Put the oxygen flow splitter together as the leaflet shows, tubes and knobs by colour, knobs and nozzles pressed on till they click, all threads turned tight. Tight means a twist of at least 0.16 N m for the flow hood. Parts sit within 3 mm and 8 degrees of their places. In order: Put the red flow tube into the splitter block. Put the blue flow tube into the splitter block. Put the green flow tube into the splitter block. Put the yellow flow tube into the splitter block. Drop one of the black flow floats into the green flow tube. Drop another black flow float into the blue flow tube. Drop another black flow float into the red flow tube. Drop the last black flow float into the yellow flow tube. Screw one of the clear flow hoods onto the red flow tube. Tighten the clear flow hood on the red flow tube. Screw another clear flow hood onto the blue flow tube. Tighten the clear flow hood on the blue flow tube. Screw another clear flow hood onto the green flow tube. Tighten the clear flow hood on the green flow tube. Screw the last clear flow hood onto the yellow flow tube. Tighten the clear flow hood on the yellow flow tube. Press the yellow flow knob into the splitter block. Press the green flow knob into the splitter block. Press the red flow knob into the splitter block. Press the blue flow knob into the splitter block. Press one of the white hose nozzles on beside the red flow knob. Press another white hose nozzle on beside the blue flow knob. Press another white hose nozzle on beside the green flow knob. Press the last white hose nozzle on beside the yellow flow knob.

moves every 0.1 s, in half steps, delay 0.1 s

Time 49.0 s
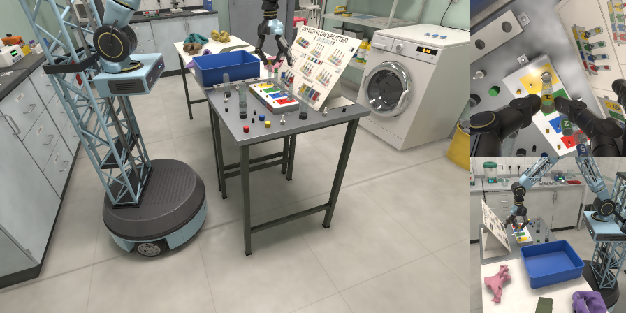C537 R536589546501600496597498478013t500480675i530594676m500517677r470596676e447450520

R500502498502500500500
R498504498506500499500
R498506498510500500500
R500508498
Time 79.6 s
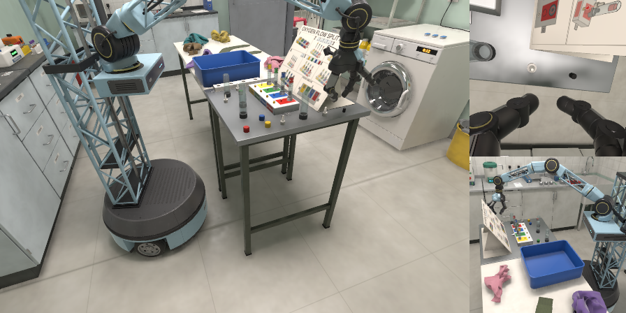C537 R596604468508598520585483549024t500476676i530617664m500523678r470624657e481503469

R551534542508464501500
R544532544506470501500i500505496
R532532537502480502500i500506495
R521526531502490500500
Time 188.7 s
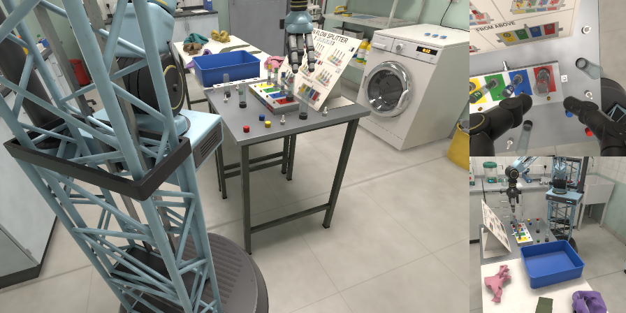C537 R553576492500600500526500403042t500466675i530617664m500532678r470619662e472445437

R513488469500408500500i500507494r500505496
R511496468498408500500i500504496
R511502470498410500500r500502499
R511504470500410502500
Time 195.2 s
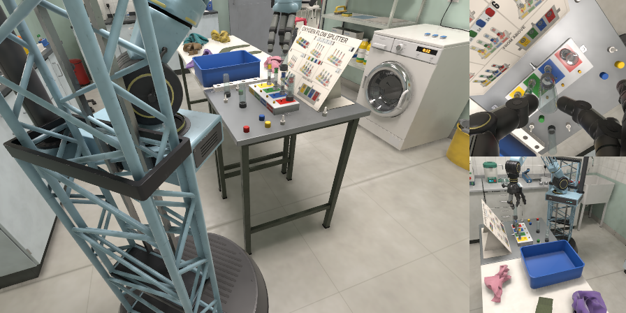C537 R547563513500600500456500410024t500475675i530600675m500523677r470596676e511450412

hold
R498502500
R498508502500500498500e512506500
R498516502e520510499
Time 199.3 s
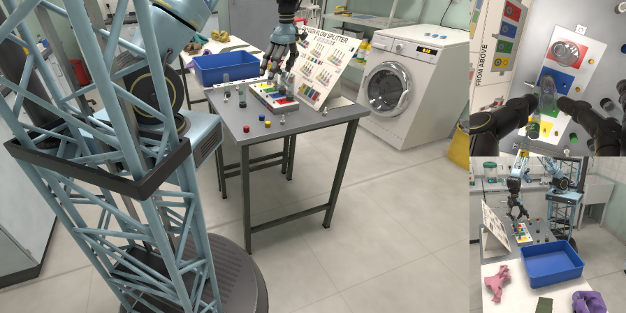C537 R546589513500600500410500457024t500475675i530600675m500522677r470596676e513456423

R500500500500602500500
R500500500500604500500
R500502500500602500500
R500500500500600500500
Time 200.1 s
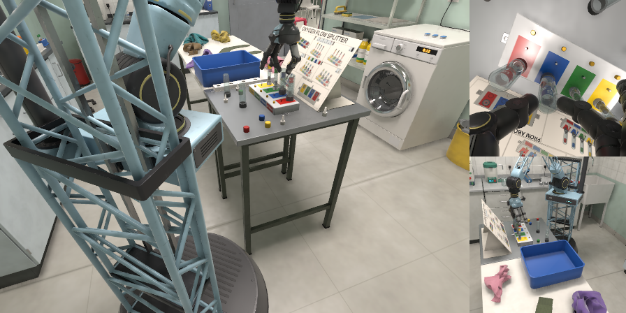C537 R547589513500600499446501584024t500475675i530600675m500522677r470596676e499452432

R500502500500598500500
R500502500500598500500
R500500502500598500500
R500500500500598500500
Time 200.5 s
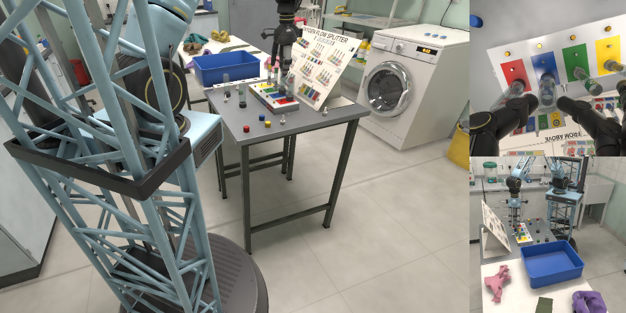C537 R547589513500600499513501599024t500475675i530600675m500522677r470596676e493452436

R500502500500598498500m500480493r500499500
R500502500500598498500
R500502500502598500500
R500502502502598500500
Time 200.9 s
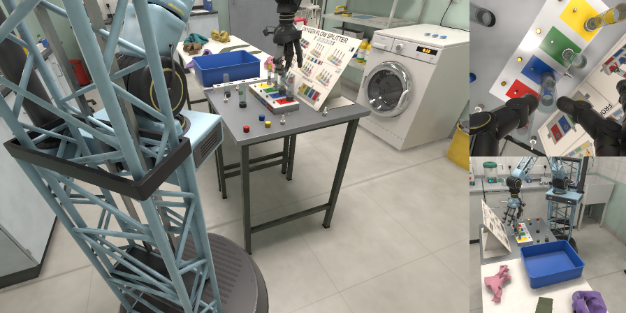C537 R547589513500600499579500561024t500475675i530600675m500522677r470594676e487452441

R500500500500598500500
R500502502500598500500
R500502502500598500500
R500502500500600498500
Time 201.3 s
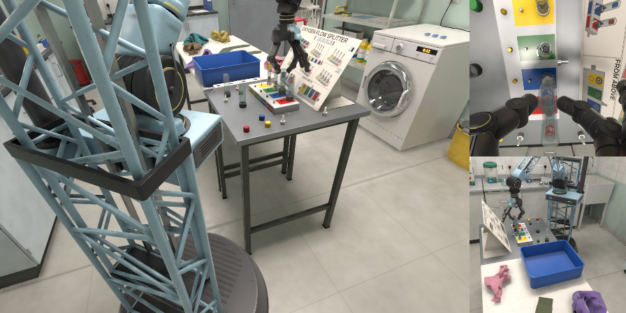C537 R547589513500600500600500504024t500475675i530600675m500522677r470595676e481453446

R500502500500600498500
R500500500500598500500
R500502500500598500500
R500502500500602500500
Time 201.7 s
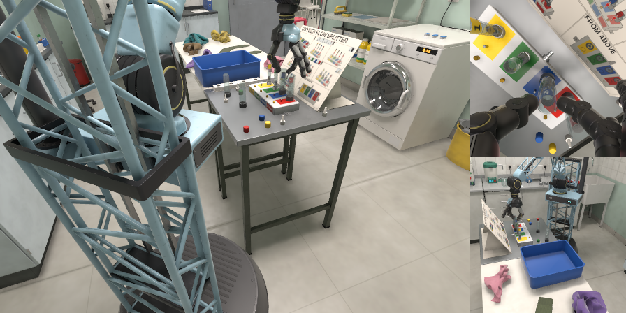C537 R547589513500600499579500439024t500475675i530600675m500522677r470595676e474455451

R500502500500602500500
R500502500500602500500
R500502500500602498500
R500502500500602498500
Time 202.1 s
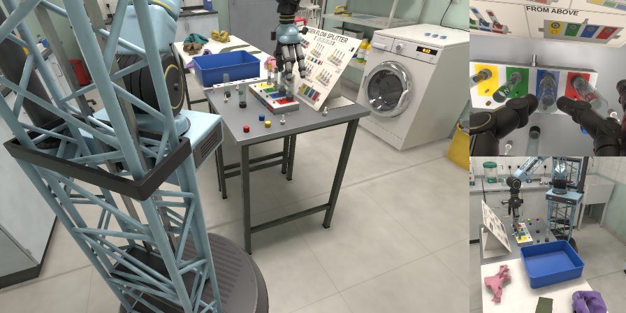C537 R547589513500600500518500402024t500475675i530600675m500522677r470595676e467458456

R500502500500598500500
R500502500500594500500
R500500500500588500500
R500502500500558500500
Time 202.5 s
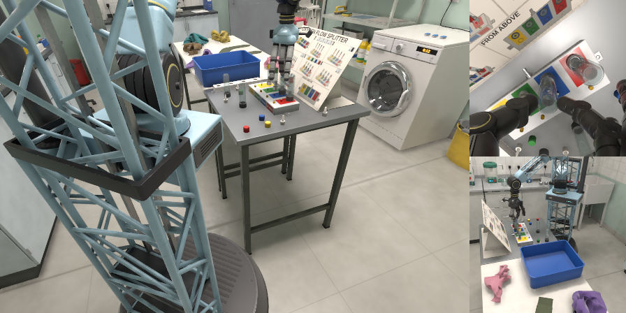C537 R547589513500600500445500417024t500475675i530600675m500522678r470595676e461462462

R500502500500526500500t500511496m500484494
R500498500t500504499m500494499
R500496500500494500500t500499500m500500501
R500490500500466500500m500501500
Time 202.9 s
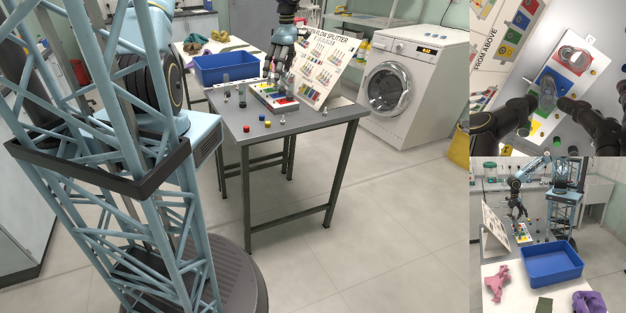C537 R547589513500600499436500424025t500474675i530600675m500523678r470595676e460463463

R500484500500434500500t500499500
R502482500500410500500m500500499
R502486498500400500500t500498500m500501499
R502492500500398500500t500496500m500504500
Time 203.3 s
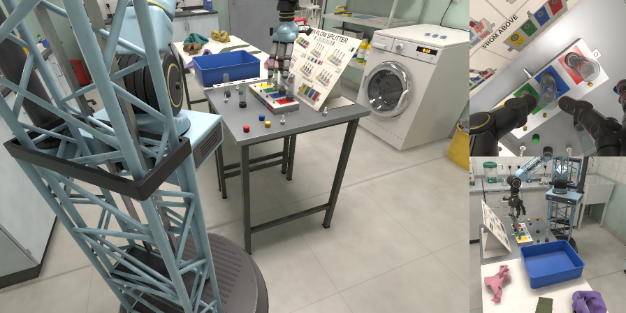C537 R547587513500600499479499402028t500473675i530600675m500524678r470595676e465458457

R500496500500400500500i500512493m500505500r500514493
R500498500500400500500t500497500i500518488r500520489
R500500498500402500500t500498500i500517488r500522486
R500500500500402500500i500510492r500516489
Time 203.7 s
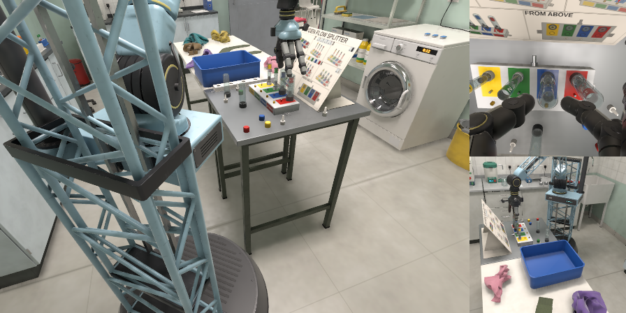C537 R547586513500600499548499412036t500469676i530612667m500529678r470610669e471454451

R500500500500402502500r500511491
R500500500500402502500i500506495r500506495
R500500500500402500500r500502498
R500500500500402500500i500505496
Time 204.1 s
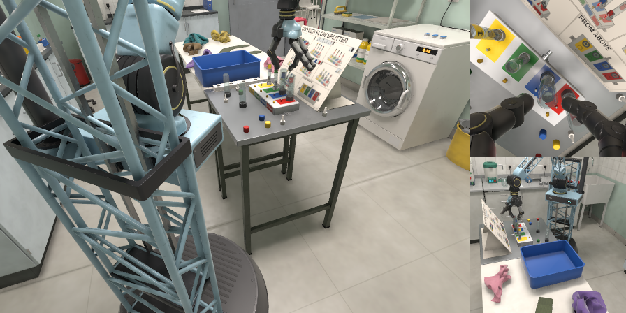C537 R547586513500600500593500464037t500469676i530617664m500529678r470620661e478452446

R500500500500402500500i500505496r500505496
R500500500500402500500i500505496
R500498498500402500500i500505495
R500500500500402500500r500501499
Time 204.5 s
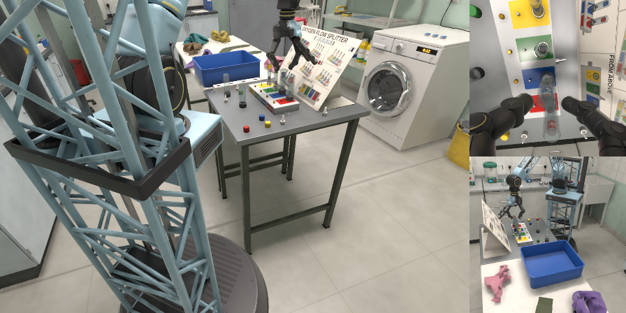C537 R547586513500600500594500533037t500469676i530621660m500529678r470624658e484451441

R500500500500402502500i500504496
R500500500500402502500i500503497
R500498498500404500500i500503497
R500500498500404500500
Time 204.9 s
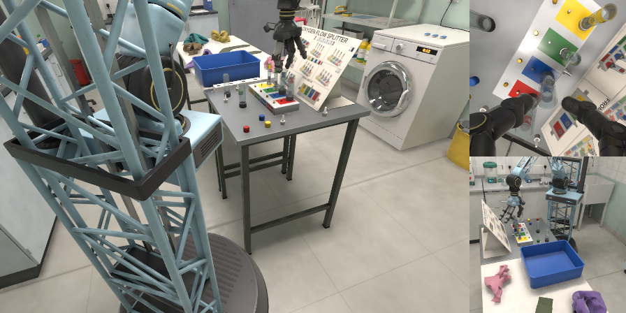C537 R547586513500600500551500586037t500469676i530620661m500529678r470625657e490451437

R500500500500402500500i500503497
R500500500500402500500i500503497
R500500500500402500500i500503497
R498500498500402500500i500503497
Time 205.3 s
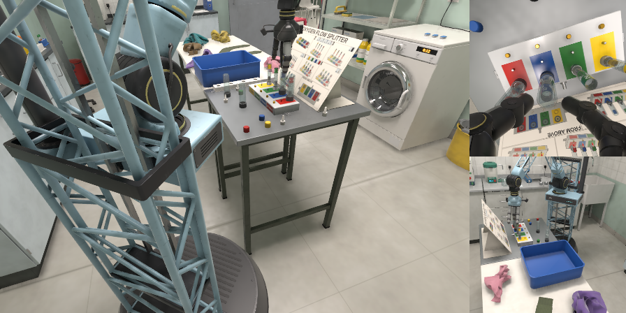C537 R546586513500600500475500597037t500469676i530617663m500529678r470625657e496451432

R500500500500402500500i500503497
R500500500500402500500i500504496
R500500500500402500500
R500500500500402500500i500506495
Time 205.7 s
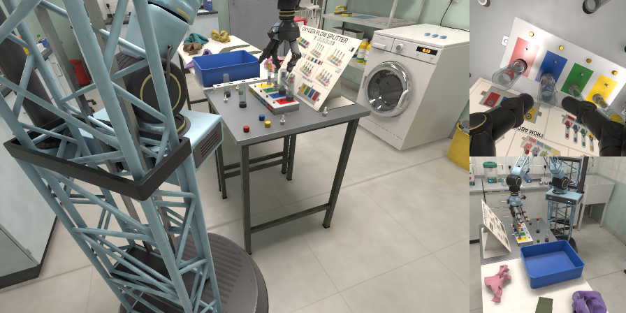C537 R546586513500600500424500564037t500469676i530615665m500529678r470625657e502452428

R500500500500402500500
R500500500500402500500
R502502500500402500500i500505496
R502504500500402500500i500505496
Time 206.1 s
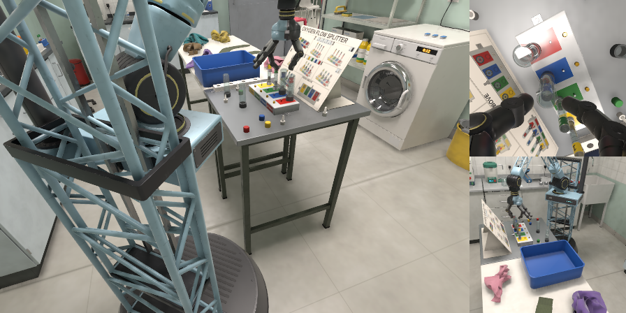C537 R546586513500600500400500500037t500469676i530618663m500529678r470625657e509454424

R500506500500402500500i500505496
R500510498500400500500i500504496
R500512498500400500500t500503500i500503497m500497500
R500510500500406500500t500504500m500496500
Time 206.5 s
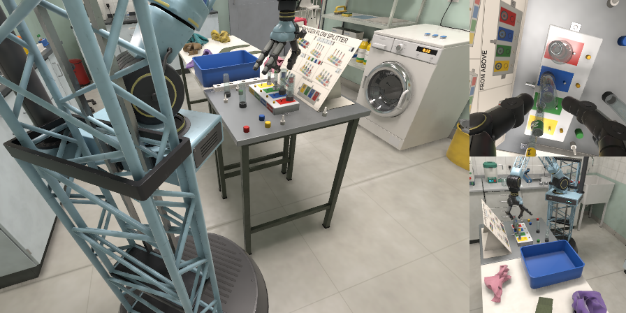C537 R547588513500600500424500435037t500469676i530623659m500529678r470625657e517457419

R500508500500430500500t500504500m500496500
R500506500500464500500t500504500m500496500
Rt500504500m500496500e515508494
Rt500501500m500499500
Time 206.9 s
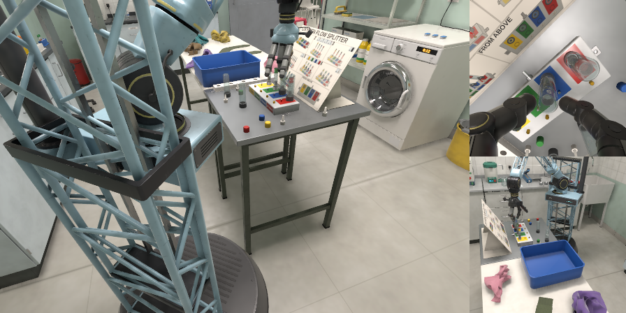C537 R547589513500600500457500409029t500473676i530624657m500525678r470625657e521459417

Rt500505499i500497503m500492498r500497502
Rt500510496i500493506m500484494r500494505
Rt500514495m500480492r500493506
R500500500500506500500i500492506r500492506
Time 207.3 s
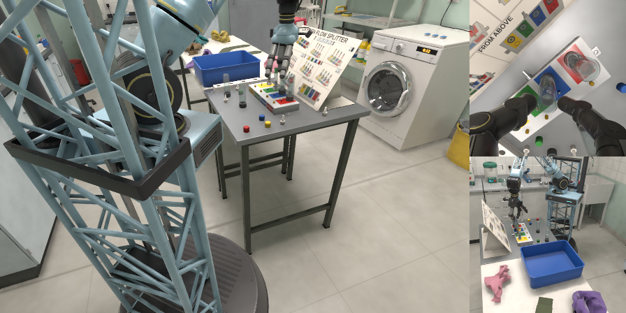C537 R547589513500600500457500410026t500474675i530620661m500523677r470621660e522460417

R500500500500536500500t500514496i500492506m500480493r500492506
R500500500500568500500i500492506r500492506
R498500500500590500500i500492505r500492505
R498500500500596500500i500492505r500492505
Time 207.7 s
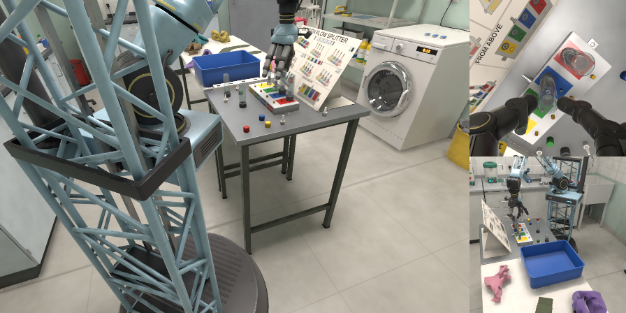C537 R547589513500600500425500434025t500474675i530610668m500523677r470610668e518457420

R498500500500598500500i500492505r500492505
R498500500500598500500i500492505r500492505
R498500500500600500500
R498500500500600500500
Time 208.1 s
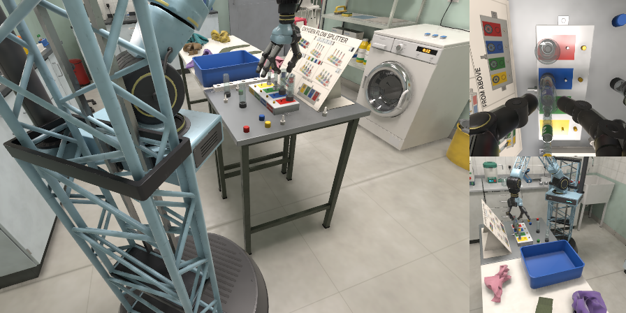C537 R546589513500600500400500498025t500474675i530601674m500523677r470601674e510455424

R498500500500598500500
R500500500500598500500
R500500500500598500500
R500500500500598500500
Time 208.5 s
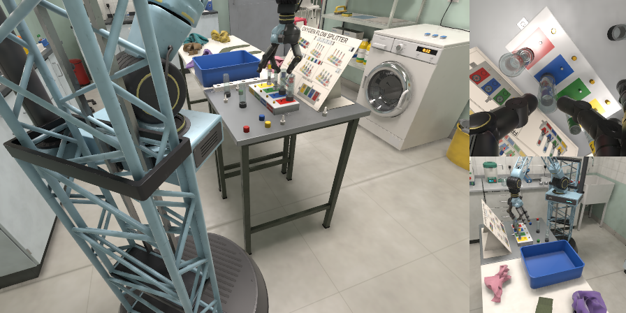C537 R546589513500600500417500556025t500474675i530600675m500523677r470599675e503453429

R500500500500598500500
R498500502500598500500
R498500500500598500500
R500502500500598500500
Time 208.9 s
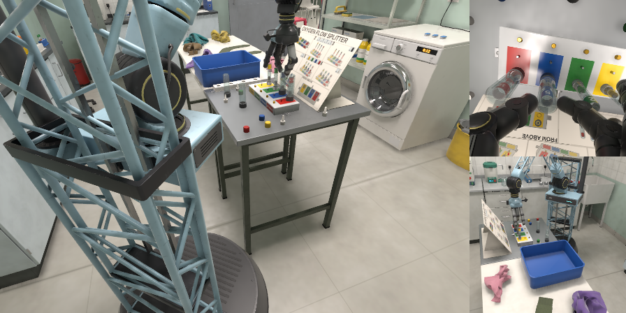C537 R546589513500600500473500596025t500474676i530600675m500523677r470599675e497452434

R500502500500598500500
R500500500500598500500
R500500500500600500500
R498502500500600500500
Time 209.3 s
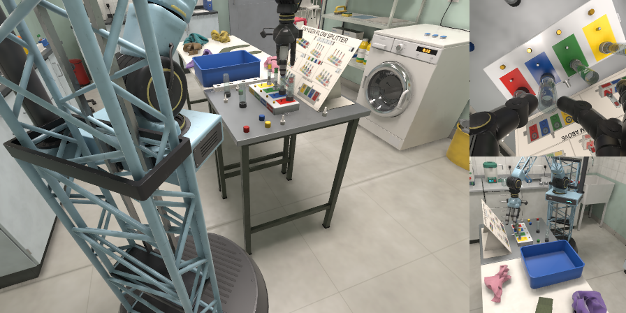C537 R546589513500600500541500591025t500474676i530600675m500523677r470599675e491452438

R500502500500598500500
R500500500500598500500
R500500500500598500500
R498502500500598500500
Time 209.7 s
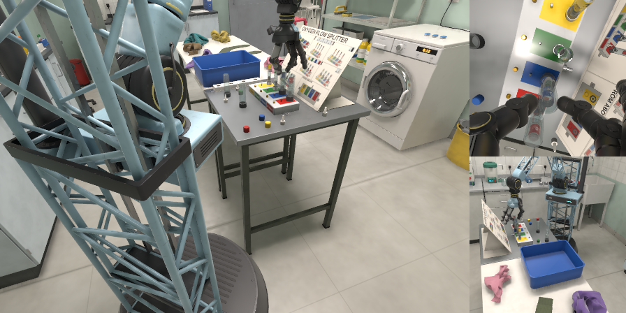C537 R547589513500600500591500542025t500475675i530600675m500523678r470599675e484452443

R498502500500598500500
R500500500500598500500
R500500500500598500500
R498500500500598500500
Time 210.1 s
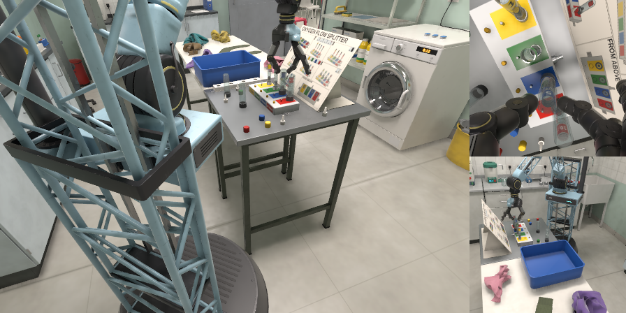C537 R547590513500600500594500466025t500475675i530600675m500523678r470599675e478454448

R498502498500598500500
R498502498500598500500
R498500500500598500500
R498500500498598500500
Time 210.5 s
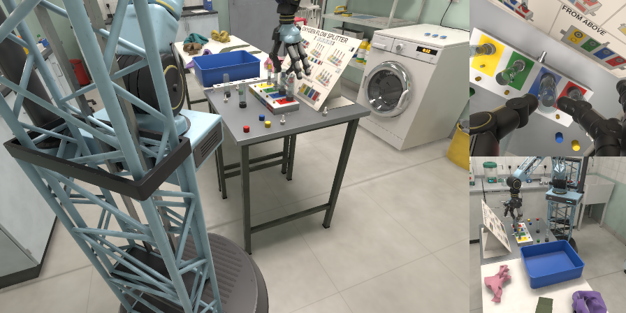C537 R547590513500600500557500418025t500475675i530600675m500523678r470599675e472456453

R498502500498598500500
R498502500500598500500
R498500498500598500500
R498502498500598500500
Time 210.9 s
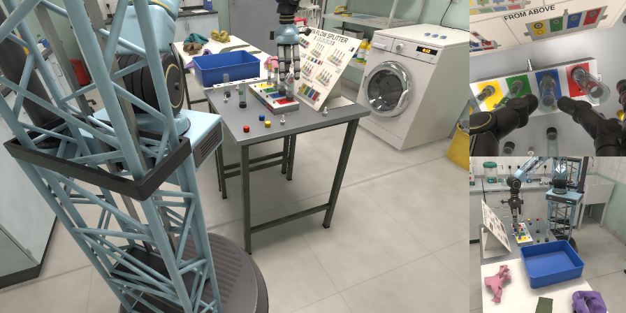C537 R547590513500600500482500402025t500475676i530600675m500523678r470599675e465459458

R498502500500594500500
R498500500500574500500
R498502500500540500500
R498500500t500508497m500488496
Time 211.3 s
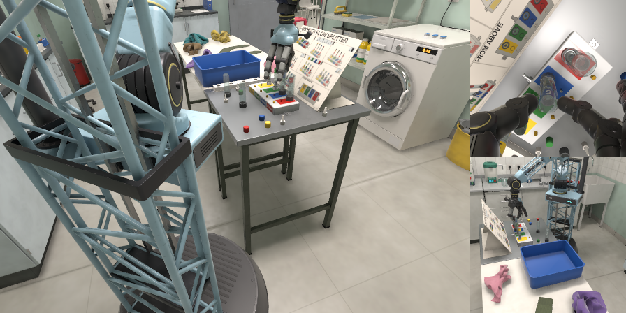C537 R547590513500600500437500422025t500475676i530600675m500523678r470599675e460463463

R498496500t500501500m500499500
R498492500500482500500t500499500m500501500
R498486500500448500500
R500484500500418500500t500500499m500500499
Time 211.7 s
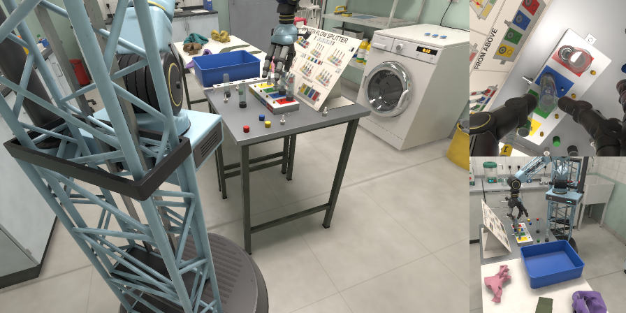C537 R546589513500600500441500419028t500473676i530600675m500525678r470599675e461461461

R502486498500402500500t500499500m500501500
R502490500500398500500t500495500i500506497m500505500r500506497
R500494500500400500500i500514491r500514491
R500496500500402500500i500514491r500514491
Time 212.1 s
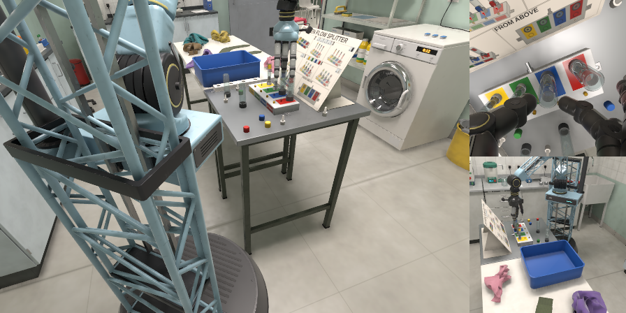C537 R546586513500600500514500401034t500470676i530605672m500528678r470605672e467456455

R500500500500402500500i500512492r500513491
R502500500500402500500i500512491r500513490
R500500500500402500500i500510492r500510492
R500500500500402502500i500507494r500507494
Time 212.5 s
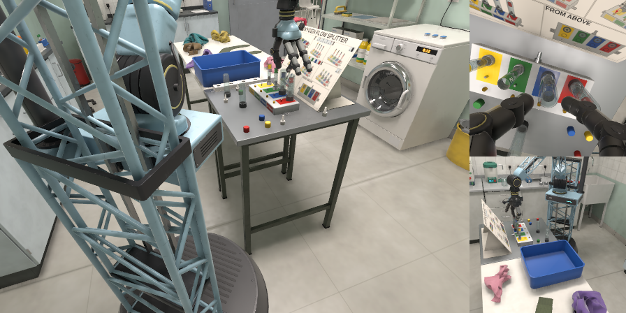C537 R547586513500600500569499427037t500468676i530619662m500529678r470620661e474454449

R500500500500402502500
R500498500500402500500i500502498
R498500500500402500500
R498500500500402500500
